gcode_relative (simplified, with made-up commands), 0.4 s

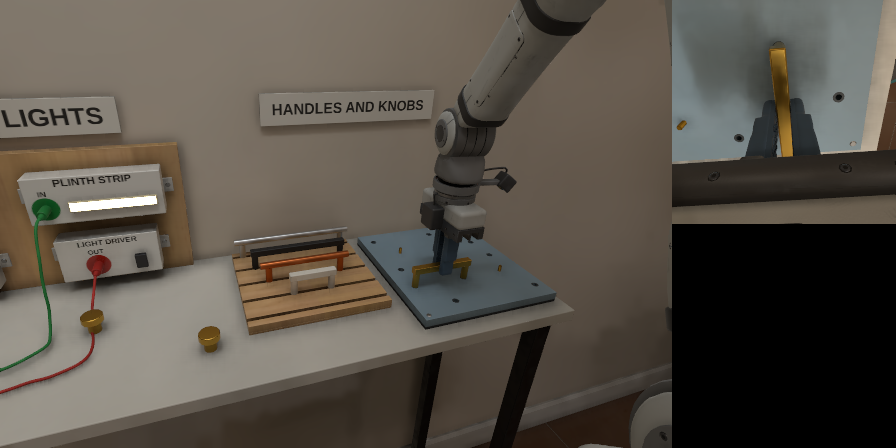R 458 -195 54, 0 0 -100, -95 31 0, 11. Camera 96 317 412, 71 -55 -43, -60 -80 3

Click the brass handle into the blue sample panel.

G91 G1 X0.2 Y0.0 Z-9.9 A0.0 B0.0 C0.0 S0.0
